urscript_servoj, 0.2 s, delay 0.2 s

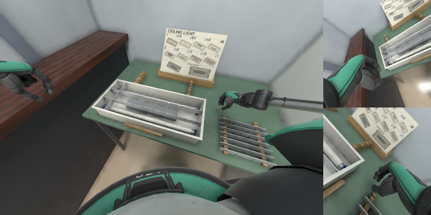R joints 50 99 -83 118 29 -29 73, 390 -440 110, 8 0 -100, 98 -20 8, 14, tips 15 32 125, 24 62 125, 6 61 125, -10 40 66, -22 39 59. L joints 13 66 12 126 75 -87 11, 408 309 341, 0 0 -100, -94 35 0, 18, tips 15 -30 124, 24 -63 125, 6 -64 125, -10 -40 66, -21 -40 59. Torso joints 364. Base. Head -12 51. Camera 86 -16 594, 60 -13 -79, -20 -98 1
servoj([0.8682, 1.7220, -1.4517, 2.0571, 0.5129, -0.5129, 1.2660]) # right
rq_move(217) # right
set_thumb([0.015, 0.032, 0.125]) # right
set_index([0.024, 0.062, 0.125]) # right
set_middle([0.006, 0.061, 0.125]) # right
set_ring([-0.010, 0.040, 0.066]) # right
set_little([-0.022, 0.039, 0.059]) # right
servoj([0.2247, 1.1462, 0.2082, 2.2028, 1.3042, -1.5142, 0.1973]) # left
rq_move(207) # left
set_thumb([0.015, -0.030, 0.124]) # left
set_index([0.024, -0.063, 0.125]) # left
set_middle([0.006, -0.064, 0.125]) # left
set_ring([-0.010, -0.040, 0.066]) # left
set_little([-0.021, -0.040, 0.059]) # left
set_torso([0.364])
set_base([0.000, 0.000, 0.0000])
set_head([-0.2064, 0.8897])

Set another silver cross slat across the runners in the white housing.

servoj([0.9030, 1.8656, -1.6303, 2.0350, 0.3216, -0.4656, 1.5516]) # right
rq_move(218) # right
set_ring([-0.010, 0.040, 0.067]) # right
set_little([-0.021, 0.039, 0.059]) # right
set_thumb([0.015, -0.030, 0.125]) # left
